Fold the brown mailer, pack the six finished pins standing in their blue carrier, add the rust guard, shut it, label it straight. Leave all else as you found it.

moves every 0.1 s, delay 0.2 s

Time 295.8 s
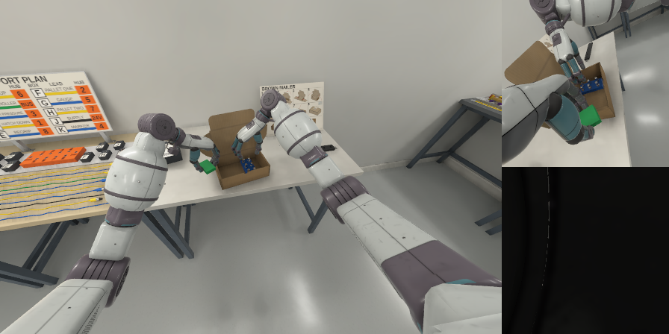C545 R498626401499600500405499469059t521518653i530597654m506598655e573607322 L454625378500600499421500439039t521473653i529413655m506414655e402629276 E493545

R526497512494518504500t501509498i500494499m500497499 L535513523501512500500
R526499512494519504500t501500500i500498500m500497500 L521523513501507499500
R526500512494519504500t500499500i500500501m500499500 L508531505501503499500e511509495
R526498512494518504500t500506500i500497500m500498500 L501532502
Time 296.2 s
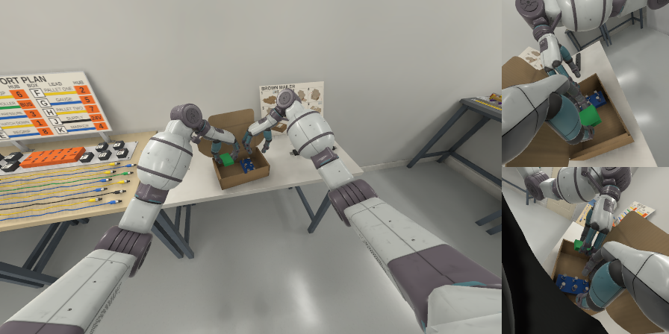C545 R509625406492599490400491498040t522529652i530588654m506590654e580609318 L473630391500600499409499458039t521473653i529413655m506414655e414623290 E493545

R527497512494518504500t500500501i500499500 L499531500
R527499511494519503500t500502500i500497500 L499530499
R526499511494519503500t500498500i500501500 L500524499
R526498512495518504500 L499518499
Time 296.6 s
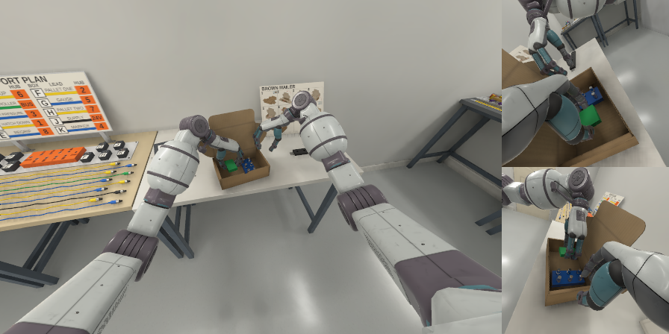C545 R519625410484597484403487522036t522531653i530586654m506588654e584610316 L474641392501600500409500459039t521473653i529413655m506414655e416626287 E493545

R525499513495518504500 L499514500
R521500514494518504500 L500513500
R516501516494518506500 L500509500
R511503517495516509500i500499500 Lt501479495i501515496
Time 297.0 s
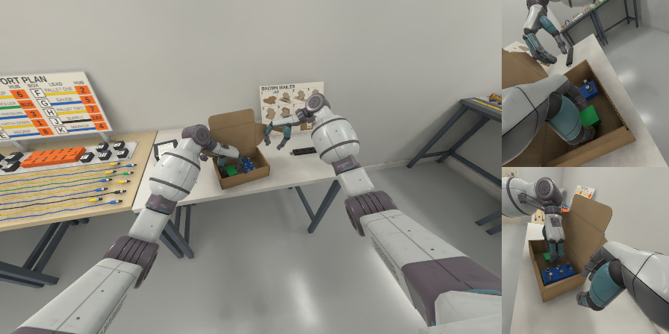C545 R530624416473594481415485551038t522529653i530587654m506587654e590612312 L474650392501600500409501459039t521473653i529413655m506414655e416629284 E493545

R504504519496515511500 Lt501484497i501512498m500507498
R498504521497514512500 Lt500489498i500508498m500505498
R494506523497514513500 Lt500496500i499503500m500502500
R493506522497513513500 Lt500499500i499500500m500500501
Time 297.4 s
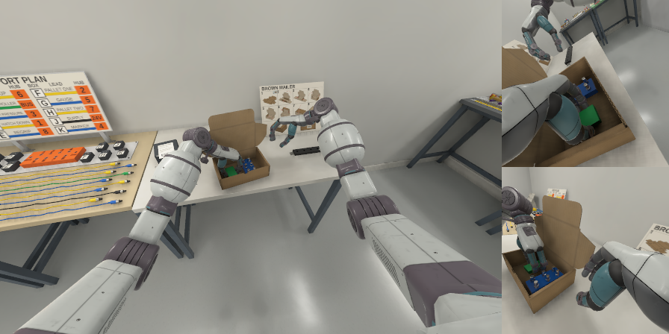C545 R533625424456588482431480570037t522529653i530587654m506587654e588615311 L474652392501600500409501459039t521473653i531414655m506414655e416629284 E493545

R495504514498509508500 Lt500499500i499499500m500499500
R497501505500504503500 Lt500499499
Lt500500499i500499499m500499499
Lt500502500i500497500m500497500
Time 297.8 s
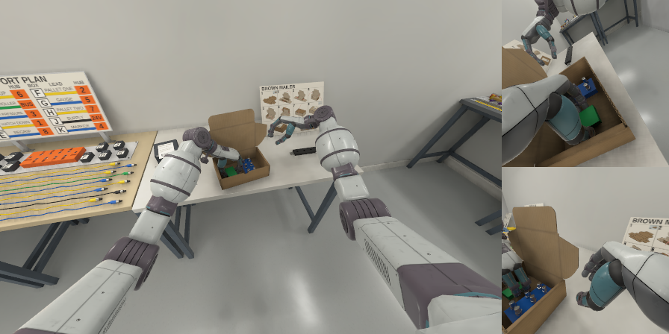C545 R530626431442580486445475580037t522529653i530586654m506587654e585617310 L474652392501600500409501459042t521475653i529412655m506412655e416629284 E493545

Lt501503500i500496500m500496500
hold
Lt501500500m500498500
L500501500t500499500i501499500
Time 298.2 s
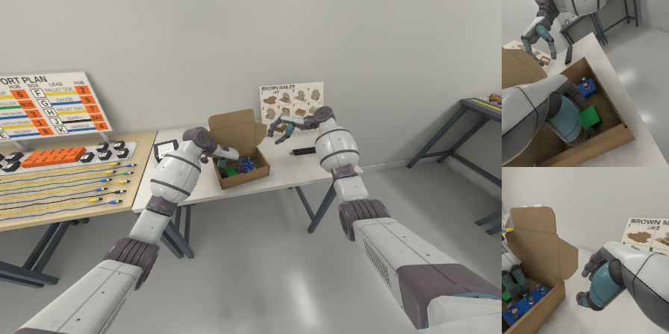C545 R530626431442580486446474580037t522529653i530586654m506587654e584617310 L474652392501600500409501459048t521477653i529408655m505409655e416629284 E493545

L500505500
R500500500 L500509500
L500508500
hold
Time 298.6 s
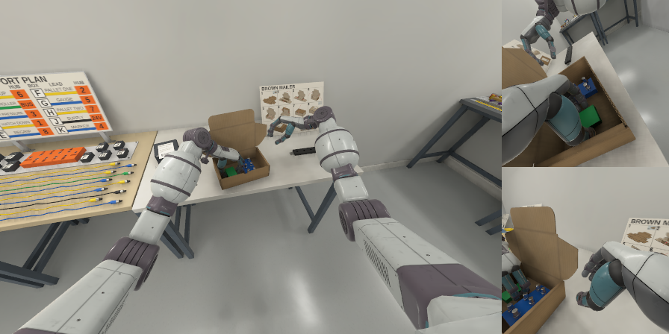C545 R530626431442580487446474580037t522529653i530586654m506587654e584617311 L474652392500600500409500459049t522477653i530407655m505408655e416629284 E493545

Li500501500
hold
hold
Lt499499501
hold
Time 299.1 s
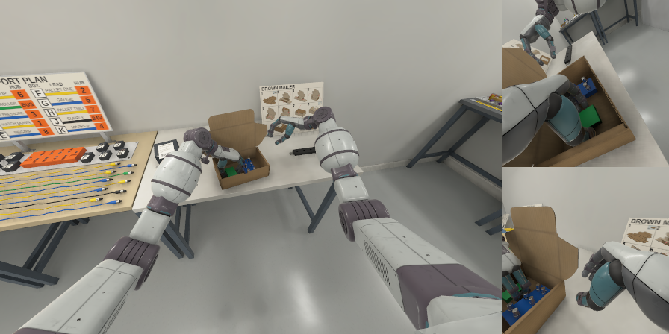C545 R530626431442580486446474580037t522529653i530586654m506587654e584617311 L474652392500600500409500459049t522477653i530407655m505408655e416629284 E493545

R499499502 Li499501500
hold
R500500502 L500508500
Li500499500
Li501499500
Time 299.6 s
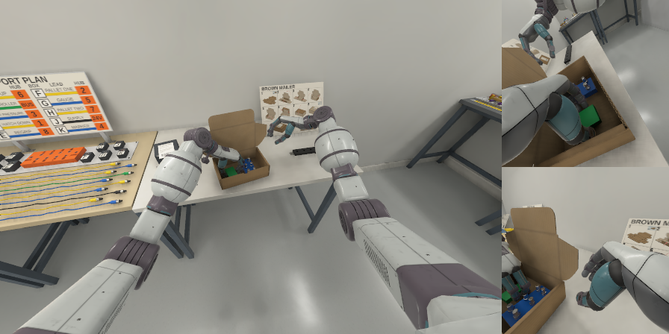C545 R530626431442580486446474580037t522529653i530586654m506587654e584617311 L474652392500600500409499459048t521476654i529408655m505407655e416629285 E493545

R490501498500504500500
R473502491500510500500
R469503481500511500500
R483500472 Lt500500499
R495499468 Lm501500499
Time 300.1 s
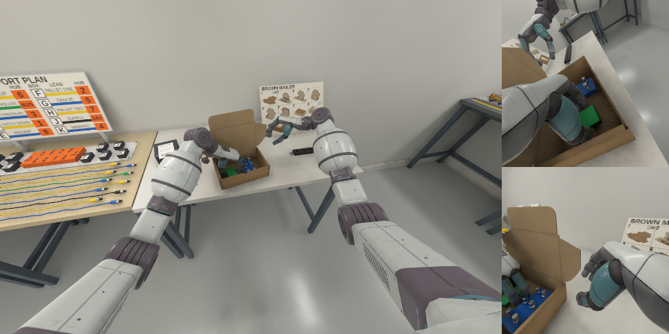C545 R523626429441580491453474584037t522529653i530586654m506587654e583625304 L474652392499600500409499459048t521476654i530408655m505408655e416629284 E493545

R496501467
R486501469
R476501474i501497500 Li499499500
R467500483 Lt500497500i499501500
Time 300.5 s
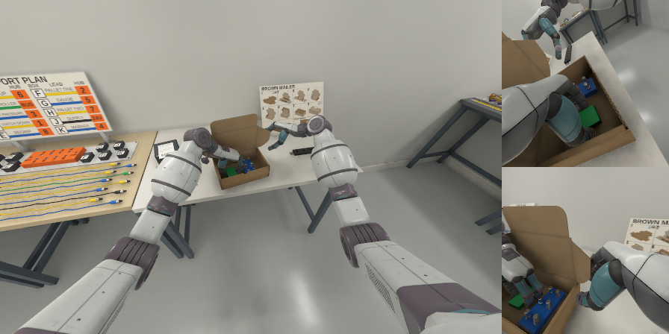C545 R520626416441580494456474586039t522529653i529589655m506587654e586633294 L474652392500600500409500459049t521478653i530409654m506408654e416629284 E493545

R463501493i502496500 Lt500493500i499503500m499501500
R479499499i501499500 Lt501489499i500506499m499503500
R508496501 Lt501489499
R531490507500498500500i500502500 Lt500491499i500502500m500502500
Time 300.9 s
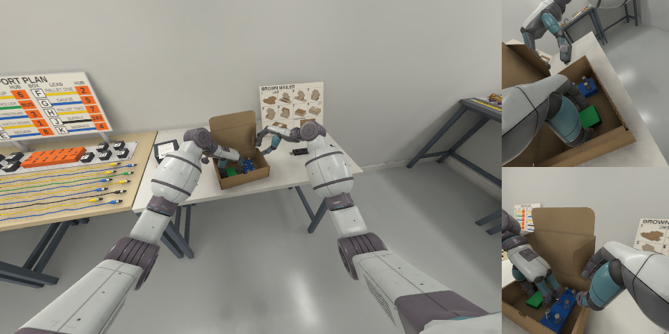C545 R508626410441580494456474586036t522529653i530584654m506587654e582635292 L474652392500600500409500459047t521477653i529410654m506408654e416629284 E493545

R538486517500495501500 Lt500499500i500499500m500499500
R527483529499491501500i500503500 Lt500501501i500498501m500498501
R512483536499487500500
R497483539500484499500
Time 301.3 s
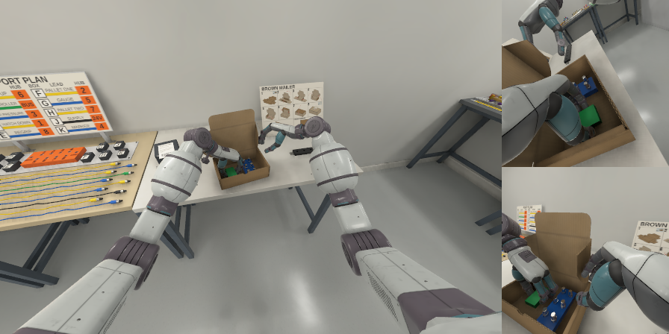C545 R519621414440580491452473583037t522529653i530586654m506587654e587628299 L474653392499600500409499459044t521475653i530412654m506410654e416629285 E493545

R489485538500483499500 Li500497500m500499500
R490489526500487497500t500503500i500497500m500497500
R500495509500494494500t500504500i500496500m500496500
R512502490500502490500t500504500i500496500m500496500 Lt499500500
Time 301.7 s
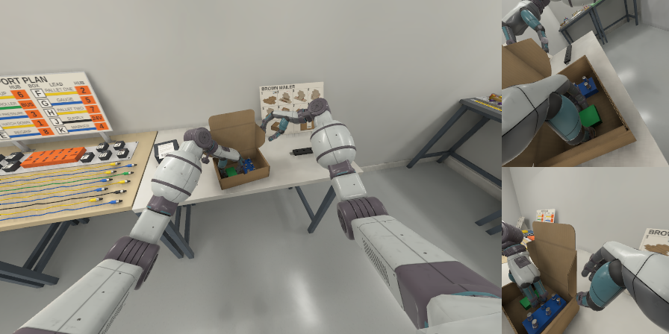C545 R519615426443580479436474572038t522529653i530587654m506587654e582614315 L474652392500600500409499459046t522476654i530411655m505408655e416629284 E493545

R522505475501508488500t500503500i500496500m500496500
R526507467501510486500t500501500i500499500m500500501
R527509465500511486500t500508498i499495499m500498499
R520506474500508489500t499501500i500499500m500499500
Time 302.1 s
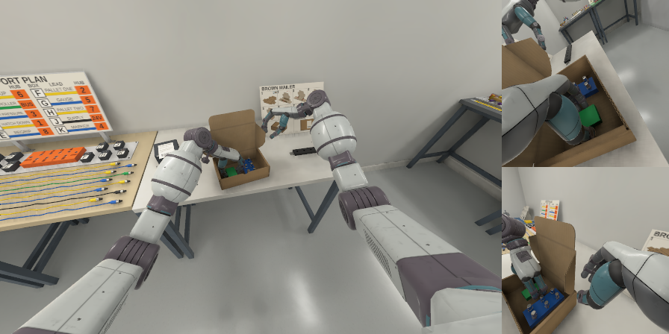C545 R523615424454586479433482572029t522533653i530583654m506582654e586612315 L474652392499600500409499459047t522476653i530409654m505408655e416629284 E493545

R509505487500504495500t500504499i500497499m500498499
Rt501510498i500493498m500495499
R499502502499500500500t500498500i500501500m500501500
Rt500503500i500499500m500499500
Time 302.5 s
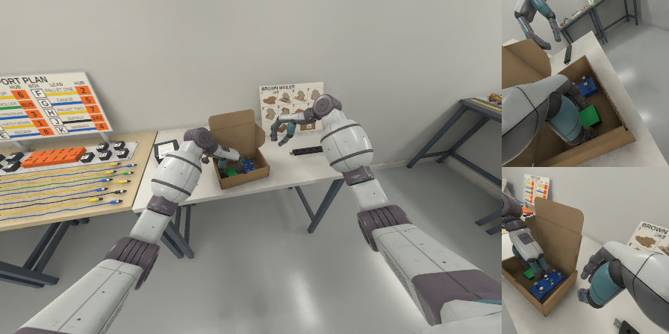C545 R532617413465592485440490579023t522537652i530580654m506581654e597618305 L474652392500600500409499459047t521476653i530409654m505408655e416629285 E493545

Rt499493502i500505502m500502501
Rm500501501
hold
R500502501
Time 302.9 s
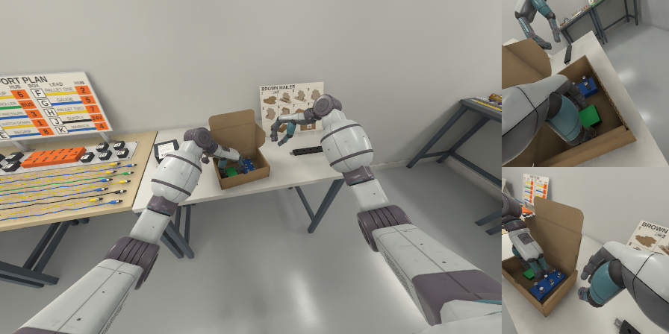C545 R532618413465592484440491579021t522538653i530579654m506580654e597618305 L474652392500600500409499459047t522476653i530408654m505408655e416629285 E493545

hold
hold
hold
L500499500500500499500
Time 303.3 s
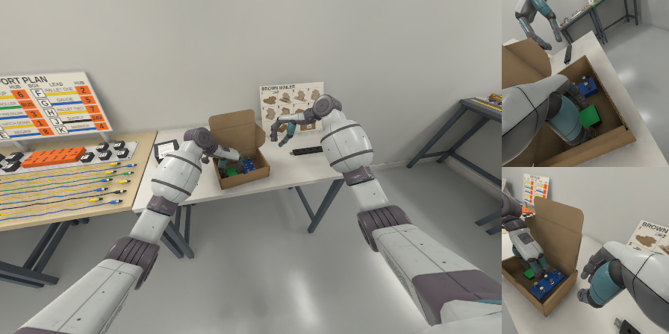C545 R532618413465592484440491579025t521536653i530581655m506580654e597618305 L474652392500600500409499459047t522476653i530408654m505408655e416629284 E493545

L501491499t500501500i500499500m500499500
R500501501 L501480500t500502500i500498500
L501472499500501500500m500499500
L501463497500501500500
L501456494t500497500i500502500m500502500
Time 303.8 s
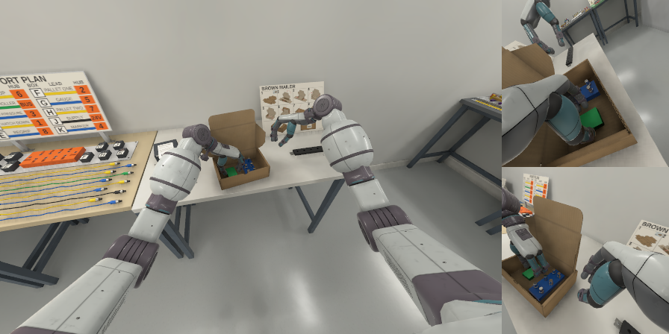C545 R532618413465592484440491579025t521536653i530581655m506580654e598618304 L474645392500600500409500460050t521477653i530407655m505407655e416627286 E493545

L495459492499497498500t500494500i500505500m500505500
L487468491499493496500m500505500
R500501500 L480483491498488494500t500499500i500501500m500501500
L476492491497484493500t500493498i500504499m500502499e492514481
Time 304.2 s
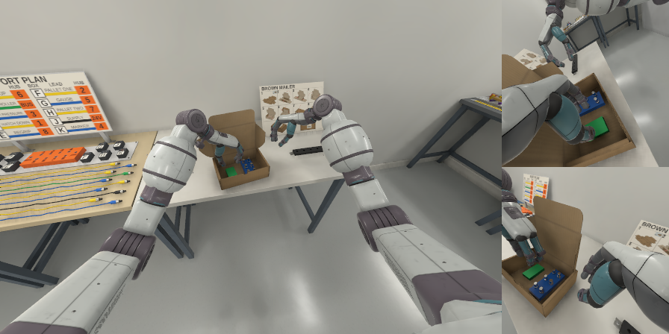C545 R532618413465592484440491579025t521536653i530581655m506580654e597618304 L472629389502600500410502456041t521472653i530411655m505411655e413624287 E493545

L474498491497482493500t500499500i500501500m500502500
L474500492497482493500t500497500i500502500
L473500492497482494500t501491498i500506499m500504499
L473500491498482494500t500500501i500500501m500501500
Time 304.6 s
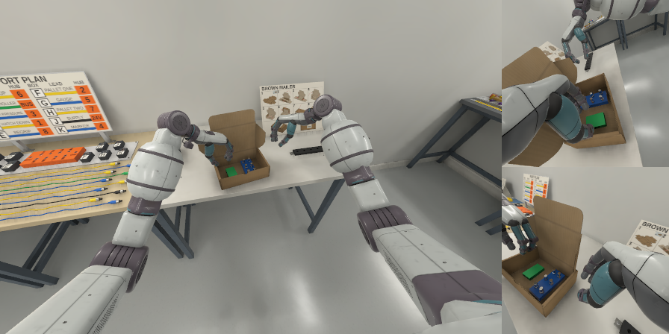C545 R532618413465592484440491579025t521536653i530581655m506580654e598618304 L463626385513599498424509435036t521470653i530413654m505413654e409630279 E493545

L473499490498482493500t500504501i500499501m500499501
L473499491498482493500m500498501
L474499491497483493500t500503500
L474500491497483494500e500513478
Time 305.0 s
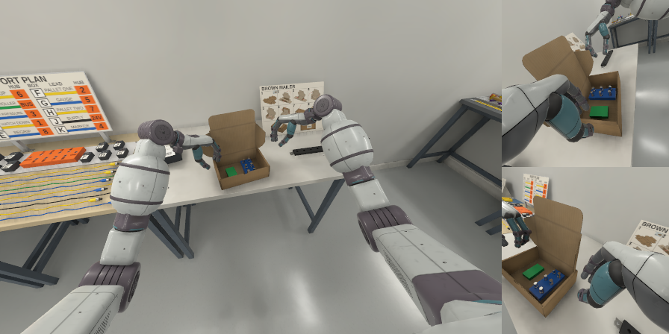C545 R532618413465592484440491579025t521536653i530581655m506580654e598618304 L453626382522598500442513420035t522469653i530414655m505414655e407634271 E493545

L474500491498482494500
L474499491498482493500
L474499490498482493500
R499501497 L475500492498483494500
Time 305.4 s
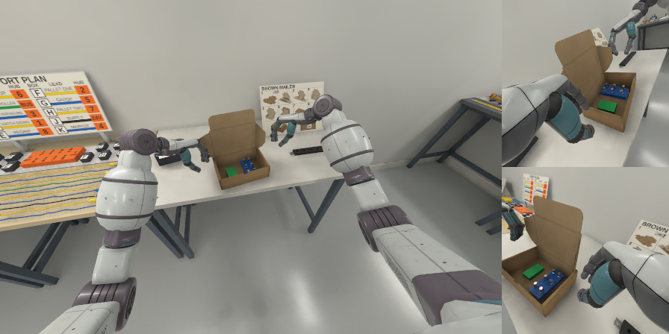C545 R532618413465592484440491579025t521536653i530581655m506580654e597618304 L442625378532595504468515406037t522471653i530414655m505413655e406641259 E493545

R496504480499504499500 L483501499499487494500
R492506462498508498500 L491502507501492495500
R485509453497511498500e507527465 L495503511502494495500
R477509456497511499500 L496503512503494495500
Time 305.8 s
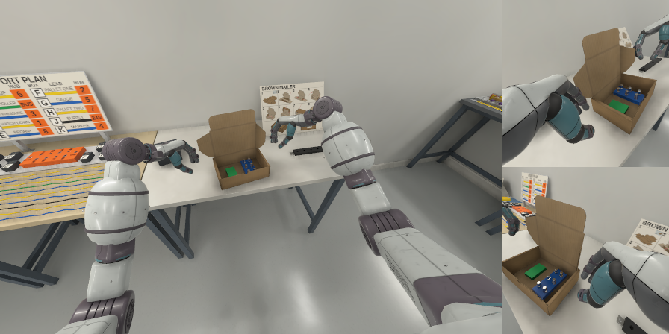C545 R530619405465593485444493583025t521536653i530581655m506580655e600622298 L435625377539591510488516402037t522471653i530414655m505413655e408644254 E493545

R466511463496511499500 L495503513503493495500
R460513471496510498500 L495503513503493495500
R461516477497508499500 L495503513503494495500
R468520482498507499500 L496504513503494494500
